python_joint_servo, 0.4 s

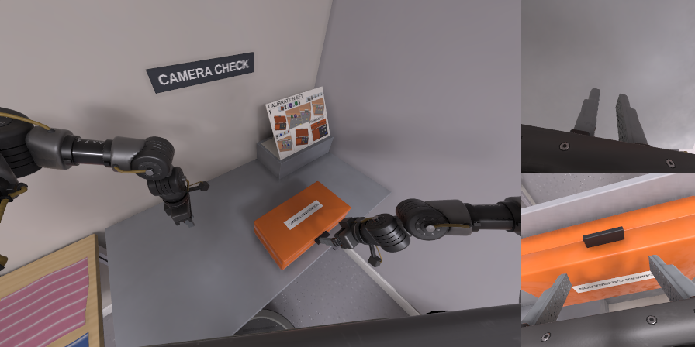R joints 77 67 -119 134 -26 -41 -82, 394 -298 168, 43 26 -86, -51 86 1, 100. L joints 98 30 -116 115 -67 -3 99, 457 213 223, 0 0 -100, -96 -27 0, 22. Torso joints 932. Base. Head -5 46. Camera 130 -7 779, 69 -6 -72, -9 -100 0
right.servo_j([1.343, 1.172, -2.077, 2.335, -0.447, -0.712, -1.429])
right.gripper.move(0.100)
left.servo_j([1.710, 0.519, -2.031, 2.011, -1.162, -0.049, 1.722])
left.gripper.move(0.022)
torso.move(0.932)
base.move(0.000, 0.000, 0.000)
head.move(-0.087, 0.804)

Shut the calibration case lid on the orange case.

right.servo_j([1.571, 1.060, -2.132, 2.364, -0.764, -0.621, -1.071])
left.servo_j([1.715, 0.519, -2.029, 2.017, -1.165, -0.046, 1.729])
torso.move(0.931)
